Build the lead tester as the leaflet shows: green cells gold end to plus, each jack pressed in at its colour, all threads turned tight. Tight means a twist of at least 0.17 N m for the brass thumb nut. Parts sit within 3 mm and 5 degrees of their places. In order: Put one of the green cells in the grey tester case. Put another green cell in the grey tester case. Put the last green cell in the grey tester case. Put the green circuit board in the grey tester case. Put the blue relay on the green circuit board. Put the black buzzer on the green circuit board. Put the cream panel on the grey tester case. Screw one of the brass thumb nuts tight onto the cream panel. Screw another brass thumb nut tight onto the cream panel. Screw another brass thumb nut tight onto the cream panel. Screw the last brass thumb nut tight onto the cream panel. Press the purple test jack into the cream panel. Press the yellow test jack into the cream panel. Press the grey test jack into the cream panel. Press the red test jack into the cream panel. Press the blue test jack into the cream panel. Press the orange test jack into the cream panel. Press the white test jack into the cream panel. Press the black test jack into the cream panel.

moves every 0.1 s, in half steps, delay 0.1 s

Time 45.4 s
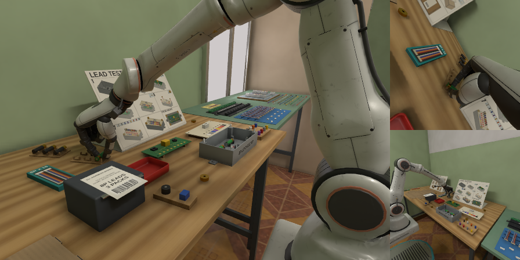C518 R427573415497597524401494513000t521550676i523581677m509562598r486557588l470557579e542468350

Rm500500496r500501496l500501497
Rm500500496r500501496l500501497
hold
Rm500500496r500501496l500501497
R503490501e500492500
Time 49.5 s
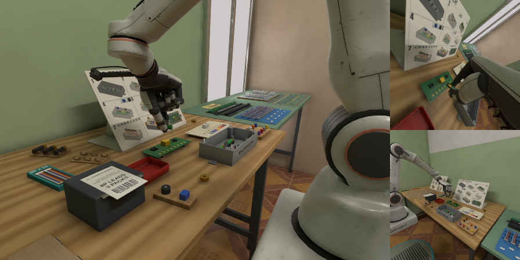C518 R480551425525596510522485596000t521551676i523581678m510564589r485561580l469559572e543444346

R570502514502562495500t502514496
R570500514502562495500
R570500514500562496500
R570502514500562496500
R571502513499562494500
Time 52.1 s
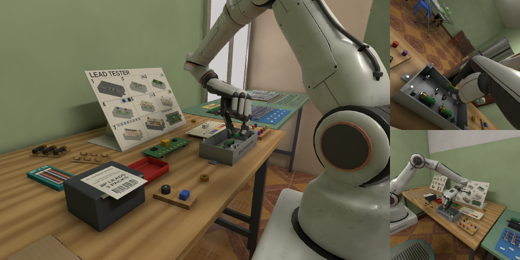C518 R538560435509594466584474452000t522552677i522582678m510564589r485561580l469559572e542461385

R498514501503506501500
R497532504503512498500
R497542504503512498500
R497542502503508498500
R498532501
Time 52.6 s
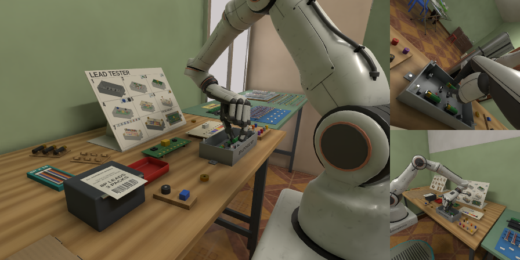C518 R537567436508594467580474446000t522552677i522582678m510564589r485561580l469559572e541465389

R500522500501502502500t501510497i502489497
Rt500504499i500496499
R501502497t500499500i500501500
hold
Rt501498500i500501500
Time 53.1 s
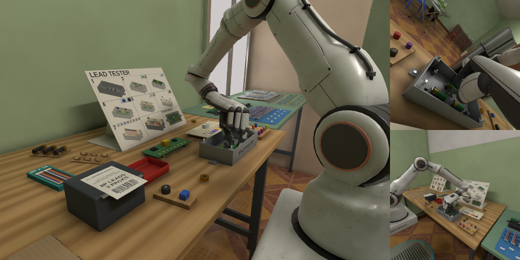C518 R536572436507594468579475444002t522551677i522584679m510564589r485561580l469559572e540466390

Rt501497500i500502500
Ri500502499
Rt500496500
hold
R500498500
Rt501497501r501500500l499500500
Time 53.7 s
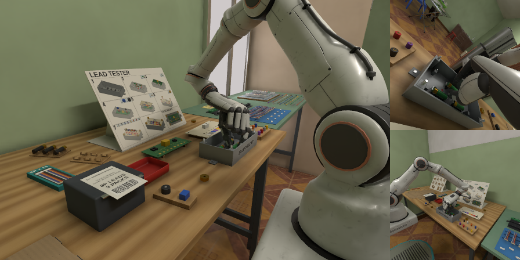C518 R536571436507594468579475444005t522548676i522586678m510564589r485561580l469559572e540466390

hold
R501496497t501498501
R503490496
R504486495502500499500t500502500i500499500m499498516r500497514l502496512
R503482494506500494500t499506500i500497501
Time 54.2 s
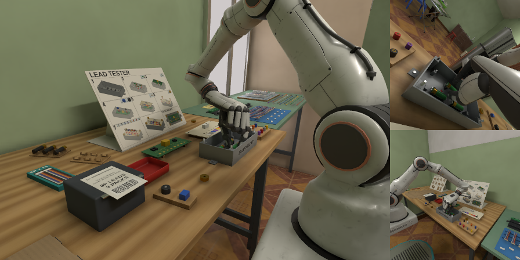C518 R537570436507594468579475444006t522546677i523586678m509562592r487559583l468558575e541465389

R502480492510500492500t499506500r499498511
R499486494513500491500t499506500i500495500m500501504l501500503
R500492496513500491500t500506500i501493500
R500496496513500491500t500505500i501494500
R500496496514500492500t500505500i501494500
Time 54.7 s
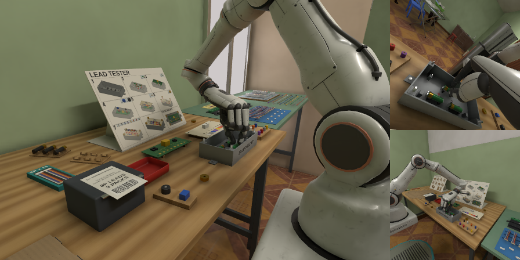C518 R537567436515597479577475442000t522556677i523578679m509562605r486557594l470555585e540461384

R497498495514500492500t500503499i500496499
R497500495511500491500t500508497i501491497m500500498r500500498l500501498
R498500497506500494500t501513495i502486495m500499495r500500496l501500496
Rt500506498i501494498r500500496l501501496
Rt500504499i500496499m500500495r500500496l501501496
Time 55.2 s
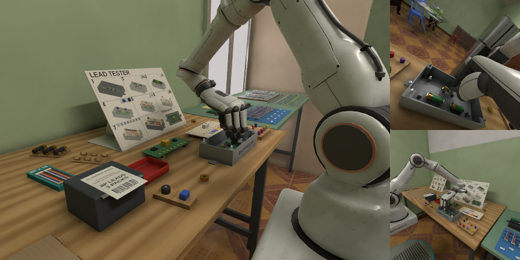C518 R537567436521597487576476440000t521558676i523575678m509561601r486557590l470556581e539460382

Rt500503499i501497499m500500495r500500496l501501496
R501500497r500501496l500501497
R501506497m500501498
R503512496
R503514496t500503499
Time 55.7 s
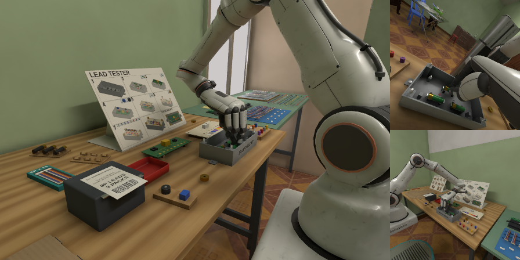C518 R537568435521597487576476440000t521558676i524575678m509562596r486558586l470557577e539460382

R503514496t501508497i501492497r500501500l501500501
R503516496t501513495i502487495m500500498r500501498l500500499
R504516495t501507498i501493498m500500497
R506518494t501504499i501495499m500500499
R506522494m500500501r500500501l501500501
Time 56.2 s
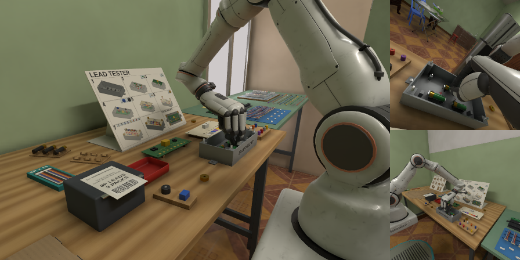C518 R536570436520597488576476439000t521559676i524574678m509563594r486559584l469557576e539461383

Rt501505499m500500502
Ri500494498m500500502r500500502
Rl501500501
Rt501505499m500500501
R505516493m500500501r500500501l500499501
R505504493m500500502r500499502l500499502
R505486493i501494498
R505460493500490500500t500499500i500501499m500500503r499499503l501500502
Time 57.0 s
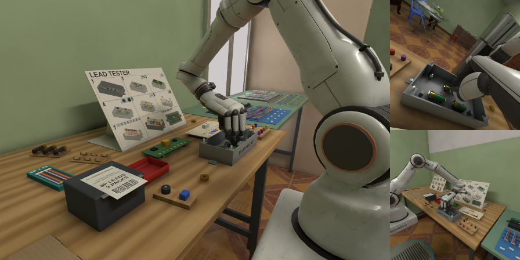C518 R536569436520597488576476440000t521558676i523574678m509562598r486558587l469556579e539460382

R502438495500478500500t501486500i499513500m500499505r499500503l500500502
R494438497501462502500t501478501i498524501m500499505r500500503l500500502
R487452498501448502500t500479500i498520500m500499504r500500503l500500502
R480460497501442502500m500500503r500500503l501500502
R472464499501442502500t500496500l501500502
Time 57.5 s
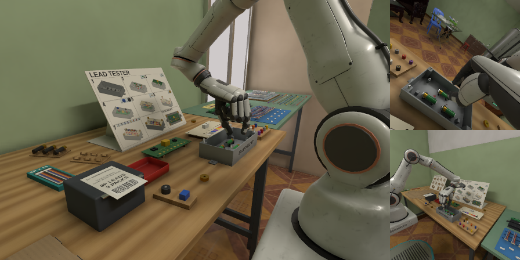C518 R534555435521598496594479473021t521536676i522597678m509561605r486558592l469556583e542451367

R469470501501442502500l501499502
R465474503501440502500r500499501
R463480504500442504500
R463482502500442504500
R463484502499442503500
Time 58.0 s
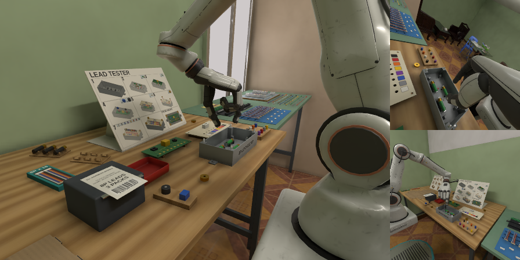C518 R525549437518598506596481522023t521535677i521598678m509562606r486557594l470555585e548444353

R461486503499442503500
R462488505500444504500
R462488505500442504500
R462486505497442504500
R460486506497442504500
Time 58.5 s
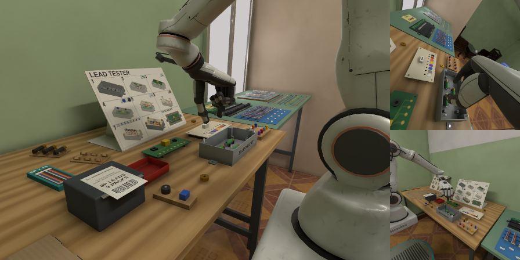C518 R514546438511599512569484570023t521535677i521598678m509562606r486557594l470555585e558441341

R461486508497442504500
R463486507497442504500
R461486508497440504500
R461486508497442504500
R461486508499442503500
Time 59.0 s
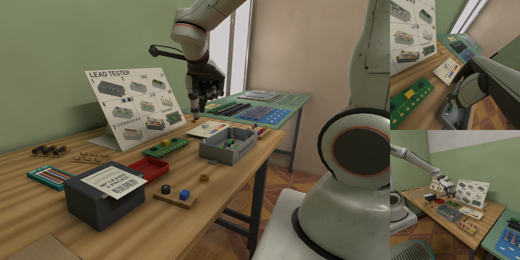C518 R502543440503599512521488597023t521535677i521598678m509562606r486557594l470555585e567440334

R463486507499444503500
R467486507497448504500
R470488508497454504500
R473488508498458501500
R475490509498462501500
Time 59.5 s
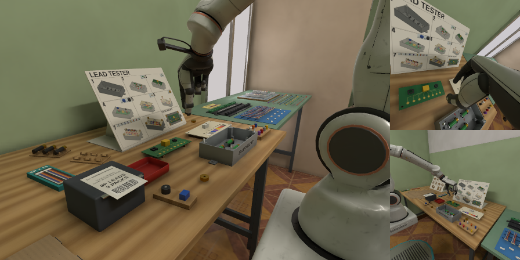C518 R491540442498600509471491595023t521535677i521598678m509562606r486557594l470555585e569440332

R477490508499466503500
R479492507498468501500
R479490507498468501500
R476492506497468502500
R476492506498468501500
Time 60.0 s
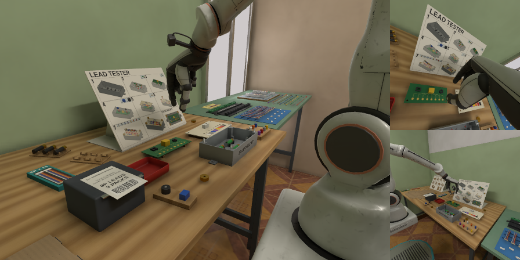C518 R485538443497600507441492581023t521535677i521598678m509562606r486557594l470555585e566440335

R476492506498466501500
R476490506498464501500
R478492505498468501500
R481494503497476502500
R490496503497486502500
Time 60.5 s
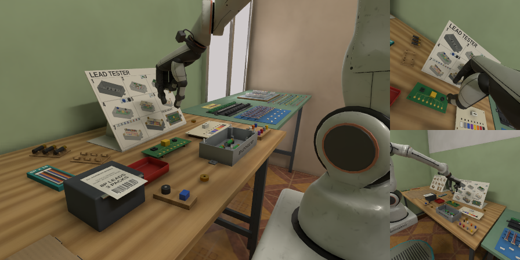C518 R478536444496600505419494559023t521535677i521598678m509562606r486557594l470555585e562441342

hold
hold
hold
R502504499
R502516499e502518499
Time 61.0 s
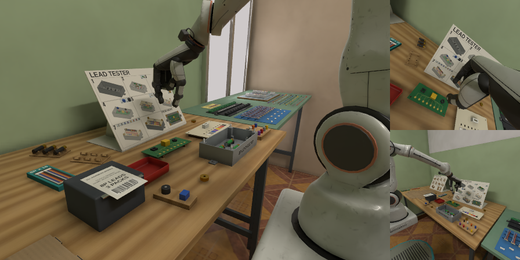C518 R477536445495600503417494556023t521535677i521598678m509562606r486557594l470555585e561441343

R499532498e501536497
R499544498e500544500
R500550500e499542503
R502548499e499540503
R502540499e502540499
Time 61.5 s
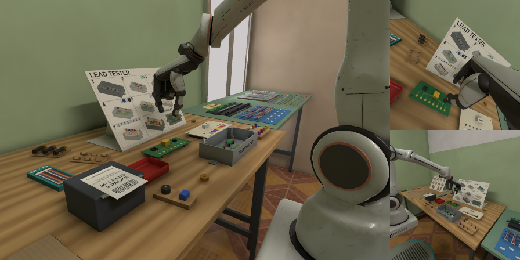C518 R477547445495600503417494556023t521535677i521598678m509562606r486557594l470555585e561452344

R502536499e501540497
R502536499e502540499
R502536499e502540499
R500526500e503540496
R500510500e503524496
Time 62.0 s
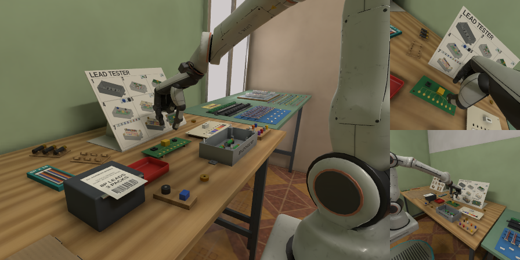C518 R477558444495600503417494556023t521535677i521598678m509562606r486557594l470555585e561463344

hold
hold
R502502499
hold
hold
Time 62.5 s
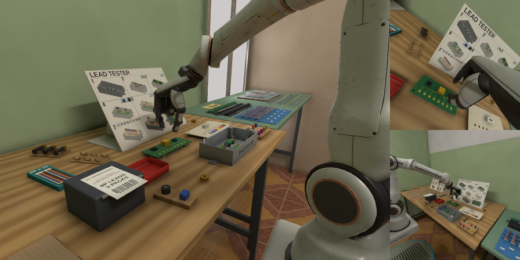C518 R477558445495600503417494556023t521535677i521598678m509562606r486557594l470555585e561464343

hold
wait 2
R495516487
R489532476500502500500
R488542479
R494544485501502502500
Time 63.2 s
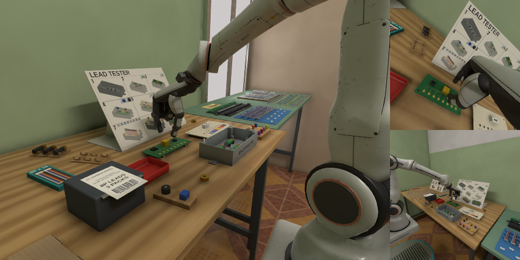C518 R475564441495600503418494557023t521535677i521598678m509562606r486557594l470555585e561464343

R497538490
R500526496
R500512500
hold
Rt500505500i500496500
R502502499
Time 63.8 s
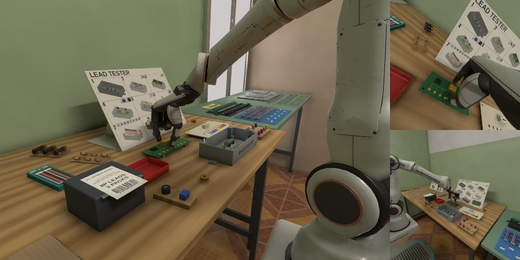C518 R475570440495600503418494557022t522535677i522597678m509562606r486557594l470555585e560464345

Rt500506500i500495500
Rt500505500i500495500
Rt500505500i500495500
Rt499505500i500495500
Rt499505500i499500500
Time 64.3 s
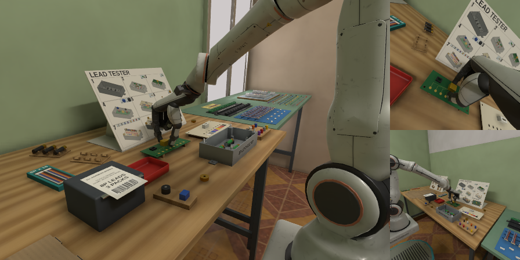C518 R475570440495600503418494557013t522542677i522591678m509562606r486557594l470555585e560464345

Rt500506500
Rt500506500
Rt500506500
Rt500506500
Rt500506500
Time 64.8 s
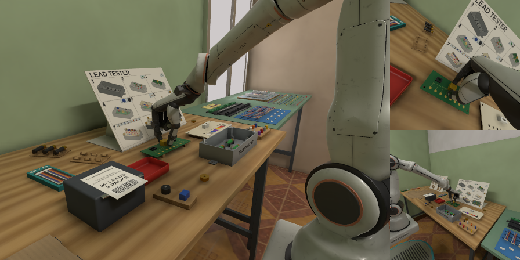C518 R475570440495600503418494557006t522549677i521591678m509562606r486557594l470555585e560464344

Rt500502499i501497499
Rt500505498i501493499m500500498r500500498l500500499
Rt500508497i501489498m500499495r500500496l501500496
Rt500510497i501489497r500500496
Rt501510497m500500495r500500496l501501496
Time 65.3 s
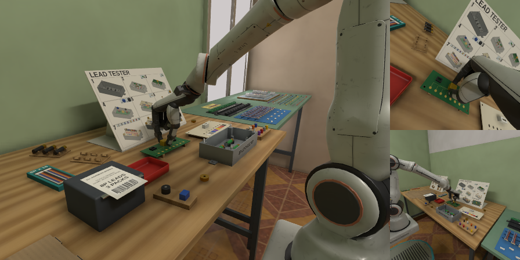C518 R475570440495600504418494557003t521551677i521590678m509561602r486557591l470555582e560464345

Rm500500495r500500496l501501496
Rr500500496
Rm500500496r500501496l501501497
Rm500500496r500501496l500501497
R502492499t501515495i502484495m500500496r500501496l500501497
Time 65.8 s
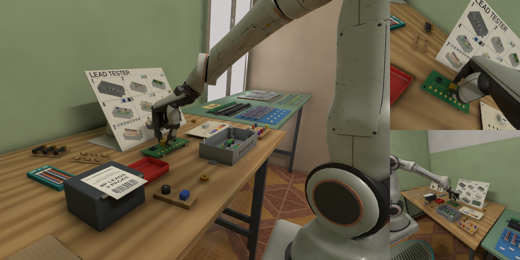C518 R475570440495600504418494557003t522552677i522590678m510562595r486557585l470557576e560464345

R502478499t502519494i503480494m500500496l500501497
R507458501t502519493m500501496r499501497l500501498
R514438501r499502498l500501498
R537436500t502520493m500502498l500501499
R564446501500498500500
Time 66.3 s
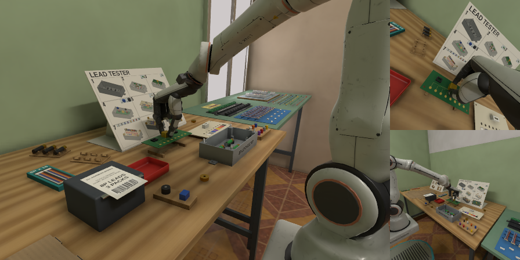C518 R479559440494600504418493557003t522552676i522589678m510563590r486559581l469559573e564463339

R586466503r500502499
R591484504499498498500
R584498504
R572502501
R557502500
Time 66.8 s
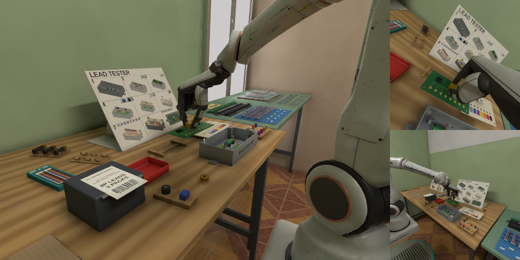C518 R501554441494600504417493556003t522552676i522589678m510564590r486560580l469559573e568463330

R542500502
R525500500
R511500499499498498500
hold
hold
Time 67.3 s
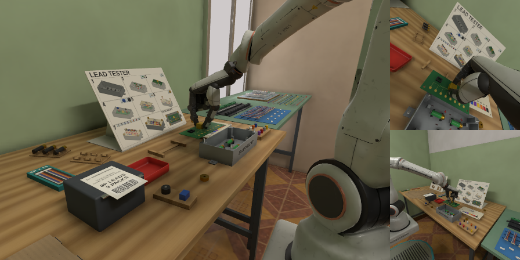C518 R507554441494600504417493555003t522552676i522589678m510564590r486560580l469559573e569463329

B499499500
B491496500
B478489500
R504498500 B465482500
B459479500
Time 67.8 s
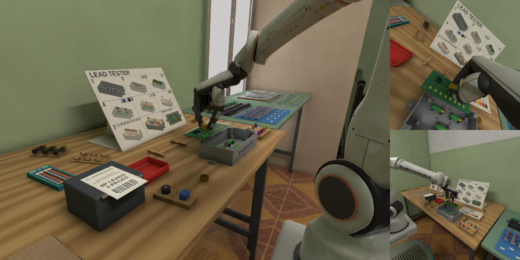C518 R517554441495600504417494555003t522552676i522589678m510564590r486560580l469559573e578463329

B461481500
B470486500
B485493500
hold
R496500500
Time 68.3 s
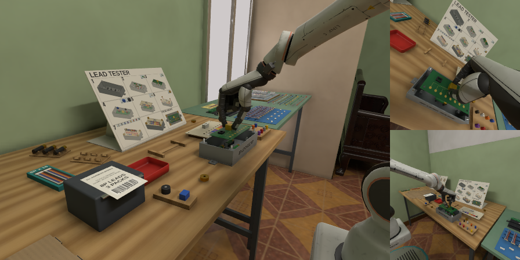C518 R532554439494600504417493555003t522552676i522589678m510564590r486560580l469559573e593463327

hold
hold
hold
R502508499
R503516498
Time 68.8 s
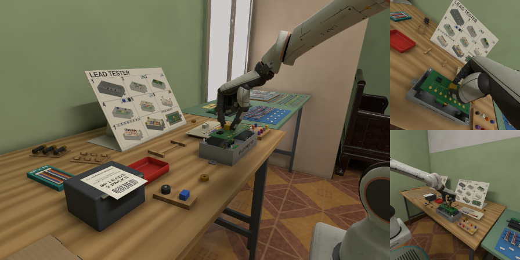C518 R531555439495600504417494555003t522552676i522589678m510564590r486560580l469559573e592463327

R502518499
R500512500
R500506500
hold
hold
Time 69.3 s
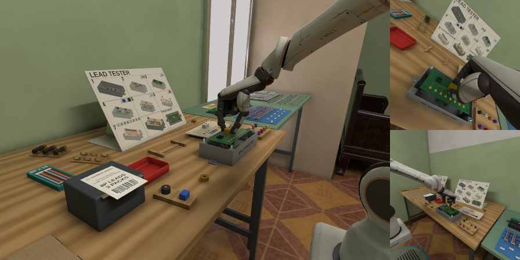C518 R531558439495600504417494555003t522552676i522589678m510564590r486560580l469559573e592463328

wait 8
R501514502501500502500
R502526503
R502528503501500502500
R501520502
R502510499t502519494m499500499
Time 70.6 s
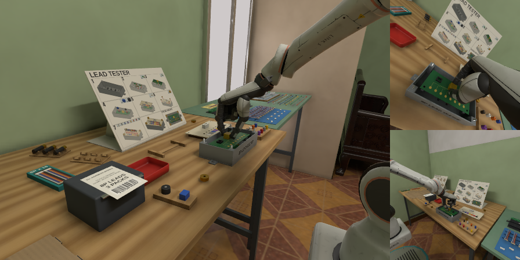C518 R531564440493600504417492555003t522552676i522589678m510564590r486560580l469559573e591463331

hold
hold
hold
R499502498
R499506498503500501500
R499508498
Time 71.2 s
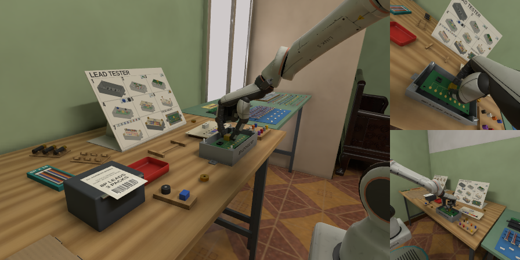C518 R531565440493600505417492555003t522552677i522589678m509564589r486560580l469559573e591463331

R502508499
R500508500
R500508500
R500506500
R500498500
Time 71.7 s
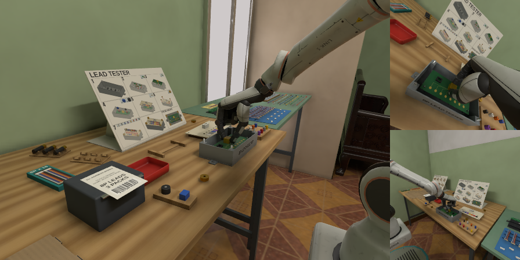C518 R532567440493600505417491555003t522552677i522589678m509564589r486560580l469559573e591463331

hold
hold
hold
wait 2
R498504501
R499508503
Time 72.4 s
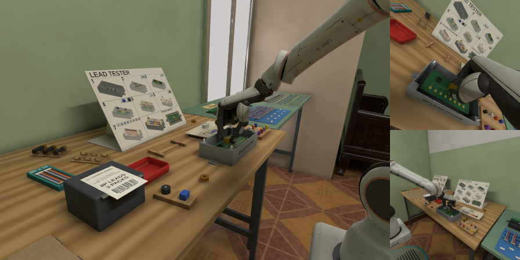C518 R532567440493600505417491555003t522552677i522589678m509564589r486560580l469559573e591463331

R499506503498500501500
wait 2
R500508500t502514496i502485496
Rt501505499i501495499
Rt500499500i500501500
R498506501t500498500i500501500
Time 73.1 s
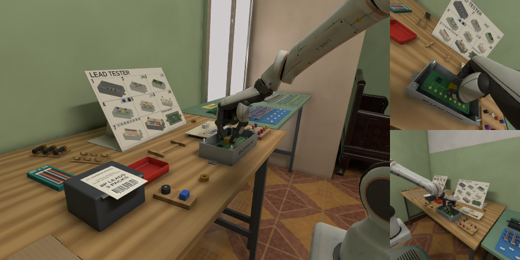C518 R532567440493600504417492555004t522551677i522590678m509564589r486560580l469559573e591463332

R498504501t500498500i500502500
R500500500t500497500i500502500
Rt500492500i500505500m500499502r500499502l500499502
Rt499485500i499508500m500500503r500498506l501498505
Rt499483500i499505500m500498510r500498505l500498504
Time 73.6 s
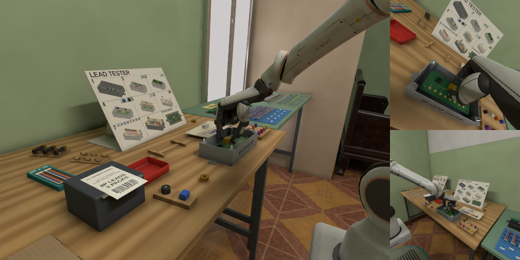C518 R531567440493600504417492555014t522544676i522596678m509563590r486559582l469558575e591463332

Rt499485500i500501500m500499508r500498509l501498507
R500498500t499490500m500499506r500499507l501499506
R500484500m500500503r500499506l501499506
R498466497500504500500m500500503r500500503
R489446483500514500500t501505501m500500503r500500502
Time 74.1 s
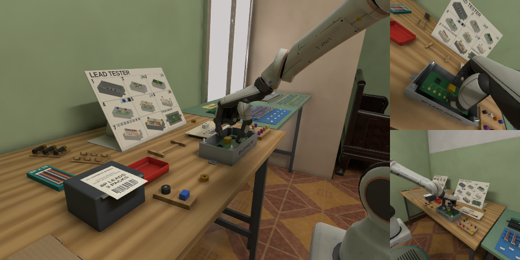C518 R531562440493600504419492557029t521529676i522598678m509561600r486557593l470555584e592463330

R477438471500524500500t501507501m500500503
R468454463500526500500t501506500m500500503
R464478460500524500500m500500503
R462492460500522500500t500501500m500500503
R461492458500522500500m500501503
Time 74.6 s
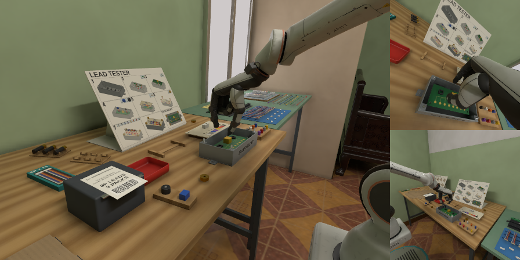C518 R522553430495600506434492574022t522536677i522598678m509561604r486557594l470555584e599464317

R463494459500522500500
R463498459498520501500
R463500461498520501500
R464500460497522499500
R461500455497522499500
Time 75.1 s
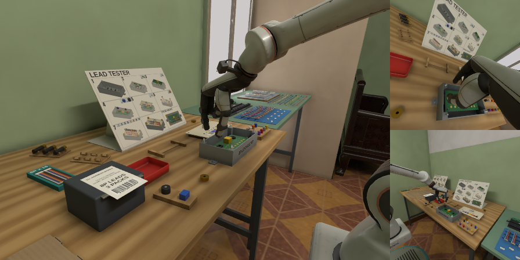C518 R513553419496600507449492585022t522536677i522597678m509562606r486557594l470555584e606466316

R457498451500524500500
R454500450500526500500
R449500441498532501500
R445500425497538499500
R447500413497540499500
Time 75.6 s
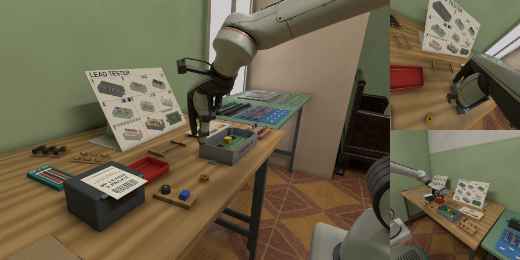C518 R500552403498600508475492597022t522536677i522597678m509562606r486557594l470556584e606464325

R451500404497540499500
R469502398496542500500
R489502394495542498500
R511504396495542498500
R528508398495542498500
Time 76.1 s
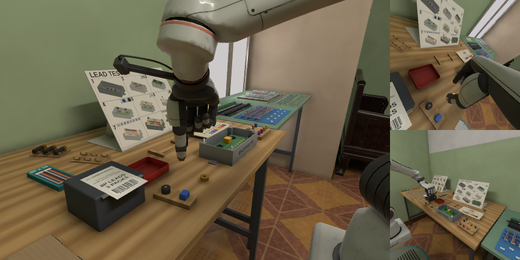C518 R494552375500600509515491598022t522536677i522597678m509562606r486557594l470556584e594463331

R534520413494538497500
R529534433492532498500
R520540457492524498500
R512538480494518497500
R506526494496512497500
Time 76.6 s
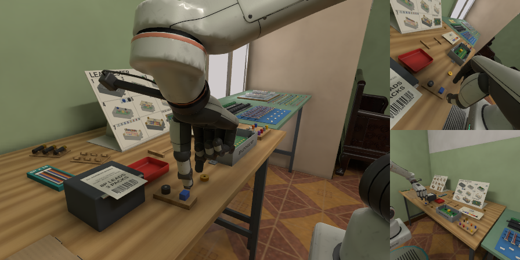C518 R500560358502600507541493591022t522536677i522597678m509562606r486557594l470556584e587463331

hold
R503502501
hold
hold
hold
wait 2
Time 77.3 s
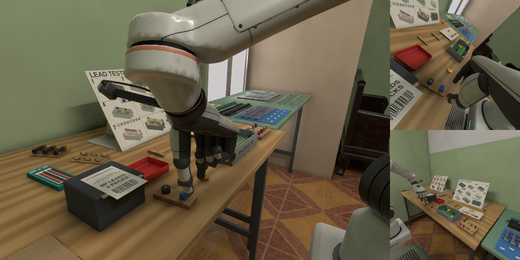C518 R500561358503600506543493590022t522536677i522597678m509562606r486557594l470556584e586463331

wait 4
R488510511
R476522518498502501500
R476532518497504499500
R483536511
R492532507
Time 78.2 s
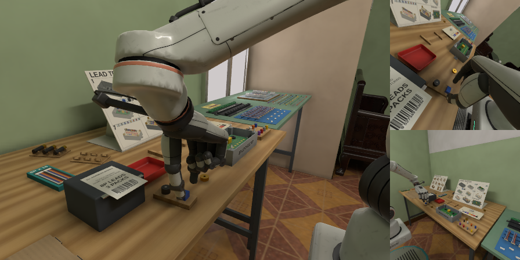C518 R495568361504600505545494589022t522536677i522597678m509562606r486557594l470556584e578464331

R499522503
R503510501
hold
hold
Rt500504500i500496500
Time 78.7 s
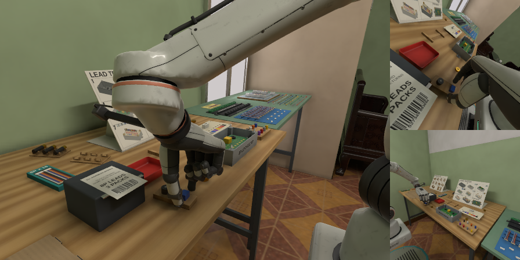C518 R495571362503600505545494589022t522536677i522597678m509562606r486557594l470556584e576464331

Rt500506500i500494500
hold
Rt500500499i500494500
Rt500498500i500494500
Ri500494500
